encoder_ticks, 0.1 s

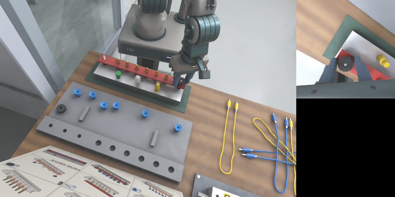R joints -15 11 13 127 -4 42 1, 388 171 65, 0 0 -100, 50 -87 0, 37. Torso joints 474. Camera 812 80 588, -53 -2 -85, -18 98 9
1876,2175,2201,3498,2008,2525,2059,37,474

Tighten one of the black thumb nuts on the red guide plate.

1920,2178,2250,3497,1991,2527,1752,37,474
